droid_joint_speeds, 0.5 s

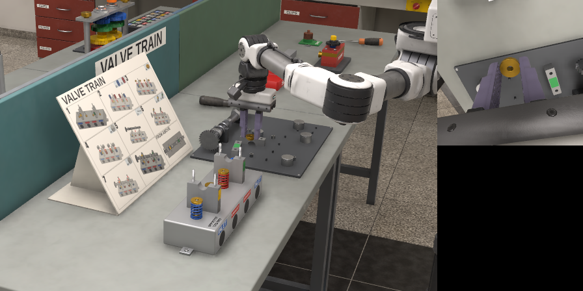R joints -77 93 86 123 -95 -91 45, 629 99 975, 0 -2 -100, 100 -3 0, 24. Torso joints 685. Base. Camera 146 1753 1671, 30 -87 -39, -94 -34 3

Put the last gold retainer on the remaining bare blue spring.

[-0.34, 0.00, -0.06, -0.26, -0.01, -0.07, 0.60, 1.00, -0.004, 0.000, 0.000, 0.000]
